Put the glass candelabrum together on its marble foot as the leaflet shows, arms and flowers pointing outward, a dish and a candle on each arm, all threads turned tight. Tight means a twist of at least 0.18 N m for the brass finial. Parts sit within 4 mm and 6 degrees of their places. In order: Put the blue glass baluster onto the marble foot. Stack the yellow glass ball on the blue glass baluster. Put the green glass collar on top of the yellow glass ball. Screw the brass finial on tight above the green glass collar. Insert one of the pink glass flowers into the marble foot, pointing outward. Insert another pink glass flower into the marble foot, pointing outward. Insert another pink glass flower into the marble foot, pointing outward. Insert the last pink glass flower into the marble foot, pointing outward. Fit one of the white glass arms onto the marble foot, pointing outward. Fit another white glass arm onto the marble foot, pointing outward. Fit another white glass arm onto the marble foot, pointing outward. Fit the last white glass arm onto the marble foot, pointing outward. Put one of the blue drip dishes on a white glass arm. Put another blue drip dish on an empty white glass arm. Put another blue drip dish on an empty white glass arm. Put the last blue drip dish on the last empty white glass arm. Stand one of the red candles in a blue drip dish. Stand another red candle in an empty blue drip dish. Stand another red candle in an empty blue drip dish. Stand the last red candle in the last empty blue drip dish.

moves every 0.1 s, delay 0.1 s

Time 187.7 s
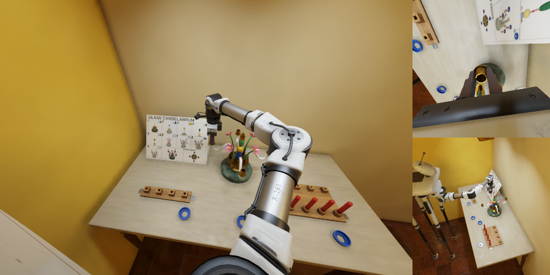C538 R506619396500600500513501599024e551559318

hold
R499500500
R498502499501500500500
R497503499
hold
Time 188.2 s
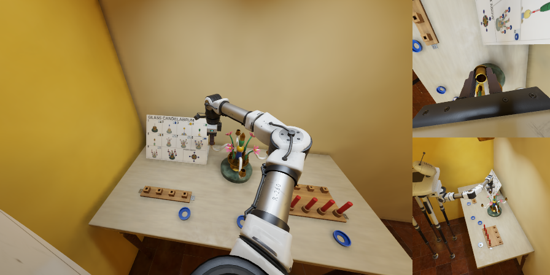C538 R506619396500600500513500599024e552559318

R500502500
R501504500
R500505500
R500505500
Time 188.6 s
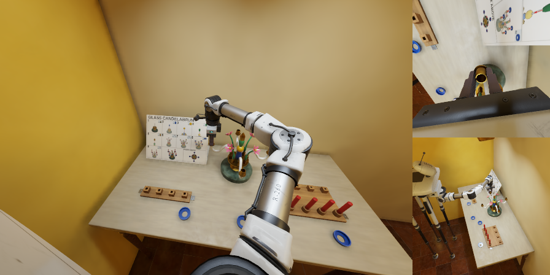C538 R505621396499600501513500599024e552559318

R500505499
R500506500
R501506500
R500505500
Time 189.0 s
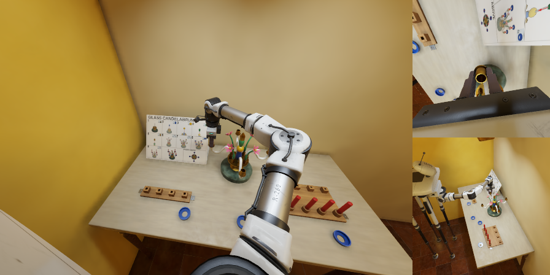C538 R505623396500600500513500599024e552560318

R500505500
R500505500
R500506500
R500506500
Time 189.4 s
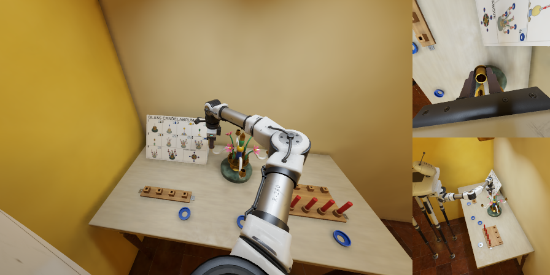C538 R505625396500600500513500599024e552562318

R500505500
R500503500
hold
hold
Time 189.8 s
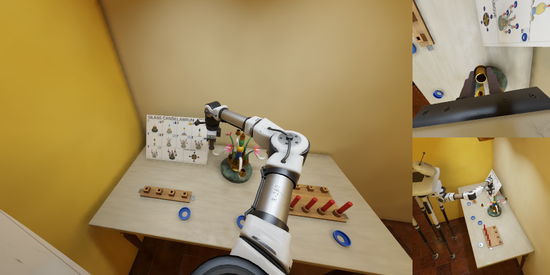C538 R505628396500600500513500599024e552562319

R500500500500500500518
hold
hold
hold
hold
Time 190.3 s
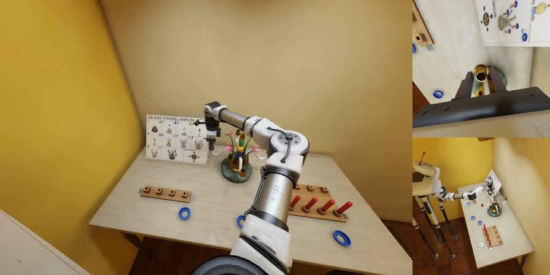C538 R505628396500600500513500599042e552562319

hold
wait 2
R500491500
R499482499500500500540
R493476491501496500540
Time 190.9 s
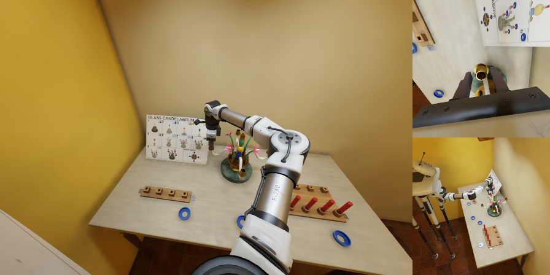C538 R505625396500600500513500599042e552562318

R486477481502491500540e509490491
R478489467503485501540e515492487
R472504456503481501529e517496486
R471516450502479501500e516502488
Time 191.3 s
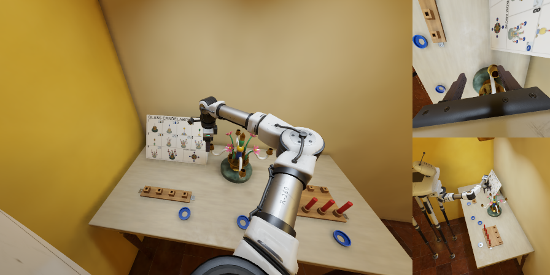C538 R498619386499600504497496600078e556557315

R473523449500480501500e514508491
R476527449499481500500
R477530449499481500500
R479532449498482500500
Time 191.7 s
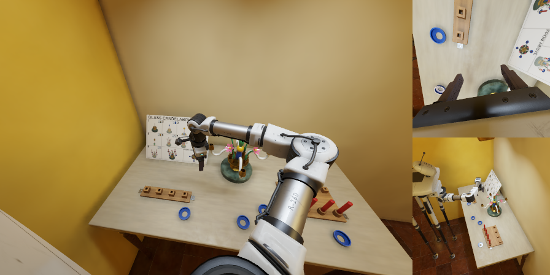C538 R487629364498600505468495595085e561559311

R480532449498483499500
R480532450498483499500
R480533451498483499500
R482533454499484499500
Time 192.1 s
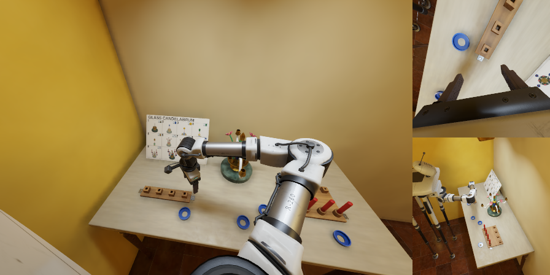C538 R478643343498600502444498583085e562563311

R484532458499485499500
R488530468499489500500
R492527478499493500500
R495522488499496500500
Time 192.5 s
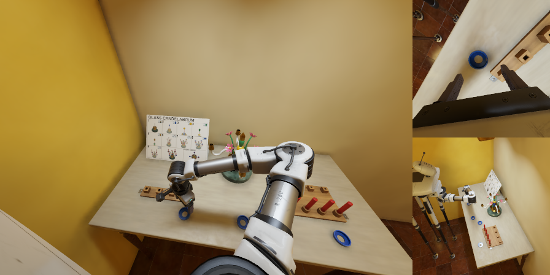C538 R472656327500600501430499571085e558570316

R497517494
R499510498
hold
hold
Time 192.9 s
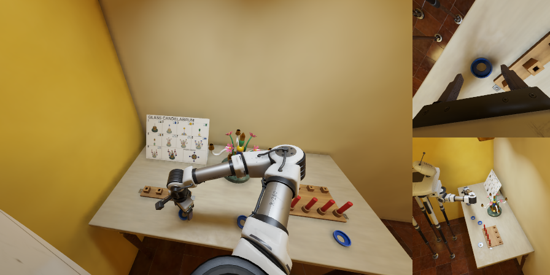C538 R470663325500600500428500569085e556574318

hold
R501507501
R501515501
R501519501
R501519501
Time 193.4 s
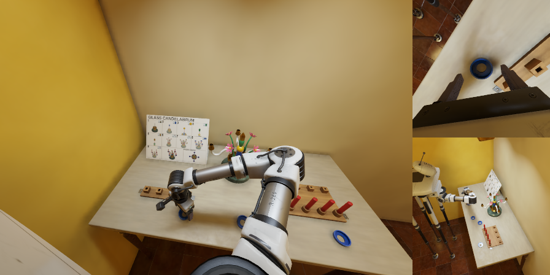C538 R471665325500600500428500569085e556576318

R500515501
R500511500
hold
R500502500
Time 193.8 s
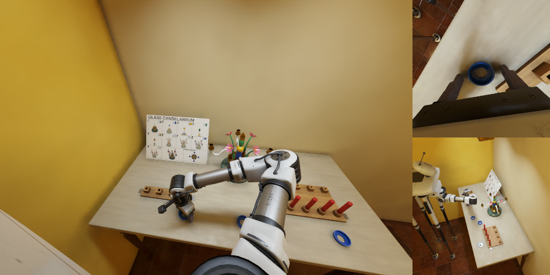C538 R471672325500600500428500569085e555580318

hold
R500500500500500500460
R500500500500500500460
R500500500500500500460
R500500500500500500460
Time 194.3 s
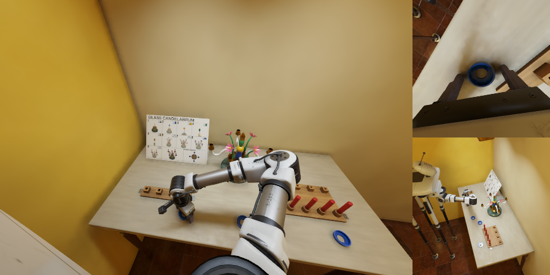C538 R471673325500600500428500569081e555580318

R500500500500500500460
R500500501500500500460
R500500500500500500490
R500500500500500500490
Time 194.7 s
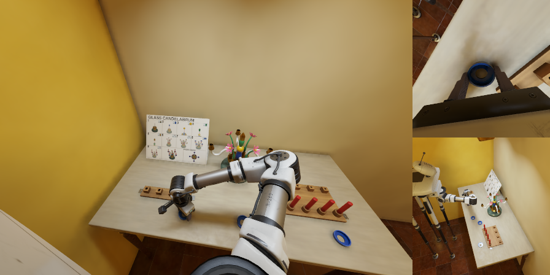C538 R471673325500600500428500569056e555580318

R500500500500500500490
hold
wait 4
R501491501500499500500
R502481504
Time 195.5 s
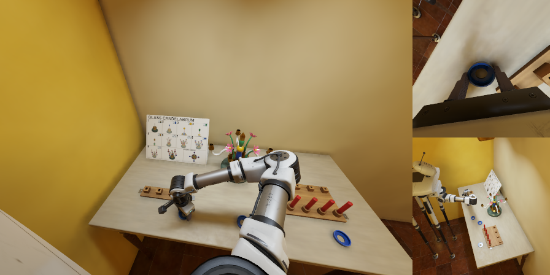C538 R471672325500600500428500569056e555580318

R506472512500498500500
R510467521500497499500
R515463532500495499500
R518461539500494500500
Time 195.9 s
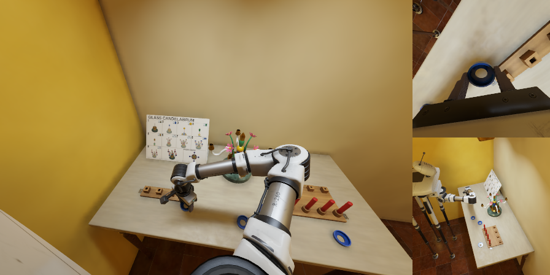C538 R474660332500600500425500566056e557573316

R521461544500493500500
R521462546500493499500e507485492
R522463546500493499500
R522464547500492499500
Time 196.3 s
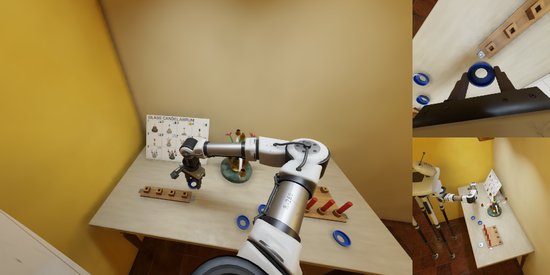C538 R483643351501600500419501558056e561564312

R522464547500492500500
R522464547500493500500
R523466548500493499500
R523468549500492499500
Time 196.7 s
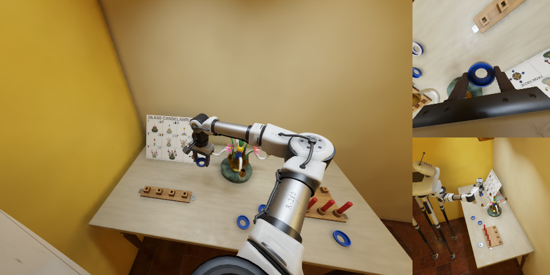C538 R493627371501600499413501549056e561559312

R522473548500492499500
R521478546501493499500
R518489539501495500500
R514499531501496500500
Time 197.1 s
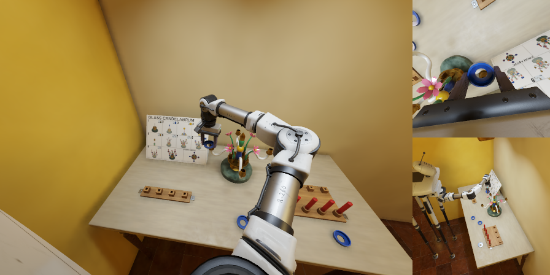C538 R502616390502600499408502539056e554557316

R508509519500497499500
R504513509
R501510503
R500503500501500500500
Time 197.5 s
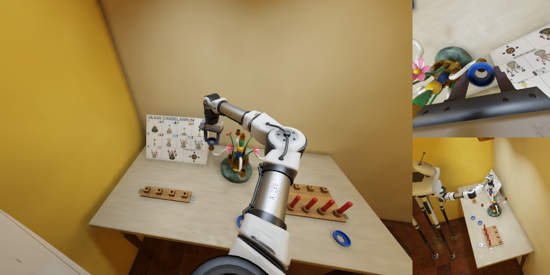C538 R506620397502600499407503536056e550560320

R500500499
hold
hold
R499502499
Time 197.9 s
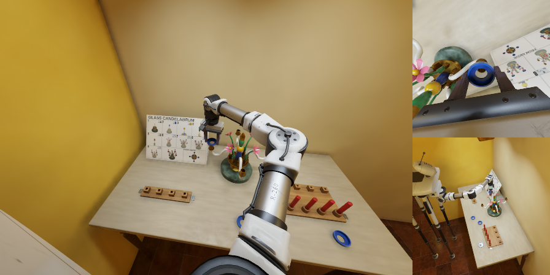C538 R506620397502600499407502536056e550560319

R498503497
R497503497
R498502498
R499502499
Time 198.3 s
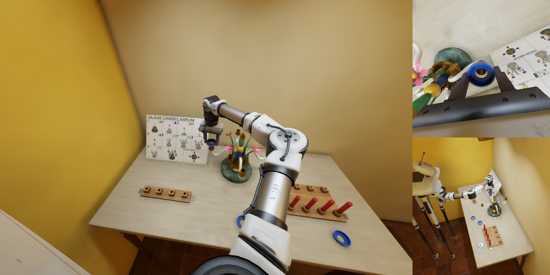C538 R505621396502600499407502536056e551561319

R500503500
R501505500
R501506500
R500506500
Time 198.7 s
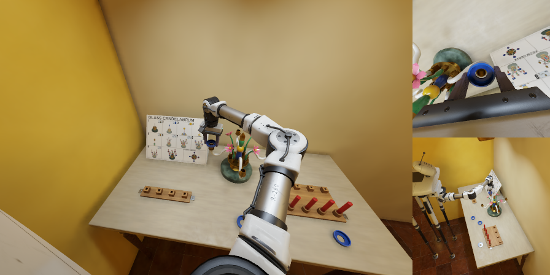C538 R505623396502600499407502536056e551561319

R500506500
R500506500
R500506500
R500505500
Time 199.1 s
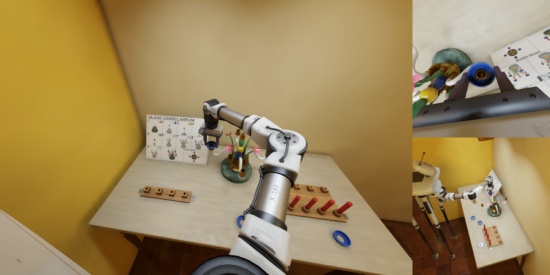C538 R505625396502600499407502536056e551562319

R500505500
R501505500
R501506500
R501505500
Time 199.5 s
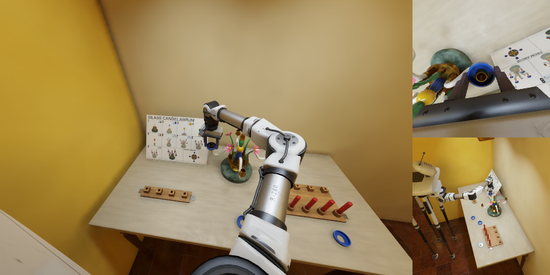C538 R505628396502600499407502536056e551564320

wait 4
R500501500500500500518
hold
hold
hold
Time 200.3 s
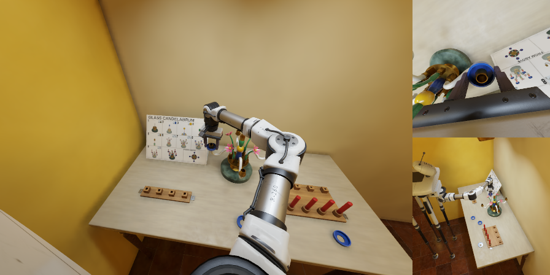C538 R505629396502600499407502536059e551564320

hold
hold
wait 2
R500490500
R499481498500500500511
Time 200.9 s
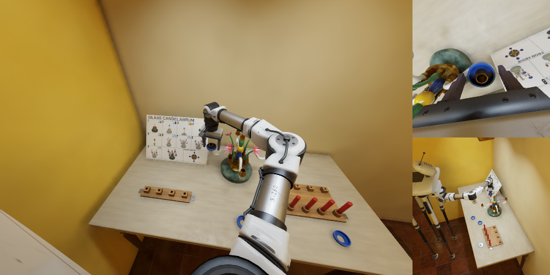C538 R505629396502600499407502536074e551564320

R494476490500499499500
R488479479501498498500
R485491464502496497500
R488506451502495497500
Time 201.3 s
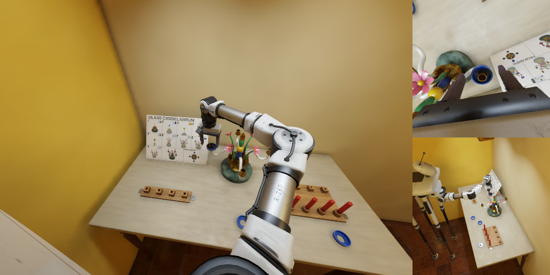C538 R502620390504600501406504534079e553559318

R500516444501494499500e531500475
R512520444501493500500
R522522446502493500500
R527522447502493501500
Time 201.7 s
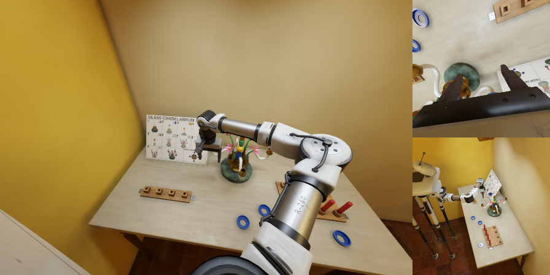C538 R503626367506600504403505525085e565557307

R530522449501494501500
R531523451501494501500
R532523452500493502500
R533524452500493502500
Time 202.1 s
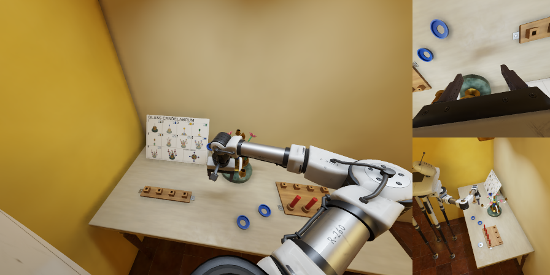C538 R516636345505600508401504516085e580559288

R533525454499493502500
R533526455498493501500
R531528459496493501500
R528529464495494501500
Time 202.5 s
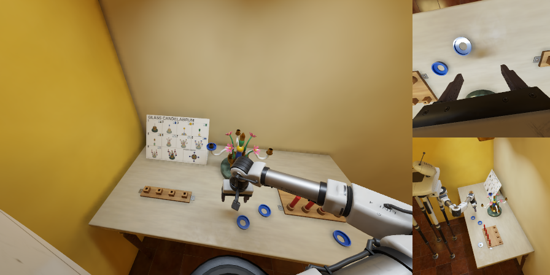C538 R530647326502600506400502505085e590563263

R522529473496495501500
R516526482497496501500
R509522490
R504517495499499500500
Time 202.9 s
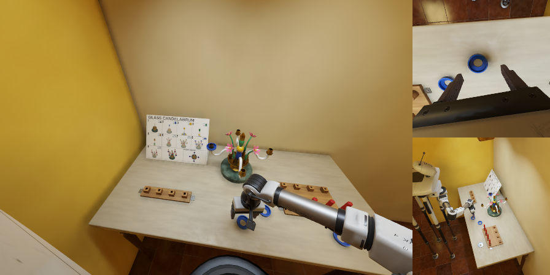C538 R539659315500600501400500498085e593567250

R501509498
hold
R500500500
hold
R501501500
R502508501
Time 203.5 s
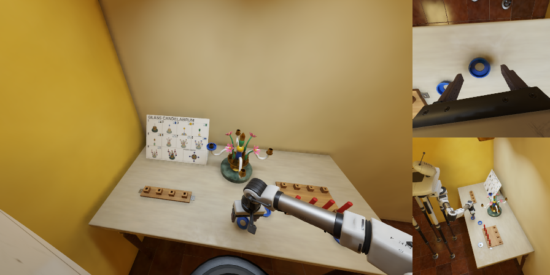C538 R539662314500600501400500497085e593569250

R503515502
R502519502
R502518502
R501515500
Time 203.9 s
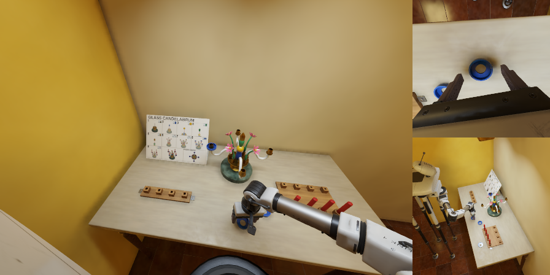C538 R540668315500600500400500497085e593573251

R500511500
hold
hold
hold
